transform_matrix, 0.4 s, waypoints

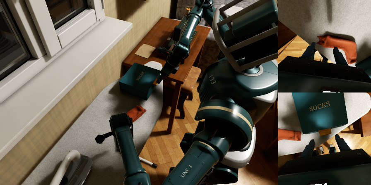R 372 -122 1005, 37 0 -93, -1 -100 0, 68. L 377 297 962, 9 -12 -99, 58 -80 15, 60. Base. Camera 117 649 1762, 30 -60 -74, -89 -45 0
right matrix: 0.931 -0.007 0.365 0.372 -0.008 -1.000 0.001 -0.122 0.365 -0.004 -0.931 1.005; gripper: 0.068
left matrix: 0.812 0.577 0.090 0.377 0.584 -0.803 -0.116 0.297 0.005 0.147 -0.989 0.962; gripper: 0.060
base: 0.000 0.000 0.000

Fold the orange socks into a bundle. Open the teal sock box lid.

right matrix: 0.819 -0.005 0.573 0.394 -0.001 -1.000 -0.007 -0.128 0.573 0.005 -0.819 0.954
left matrix: 0.806 0.585 0.090 0.379 0.592 -0.798 -0.114 0.293 0.005 0.145 -0.989 0.897
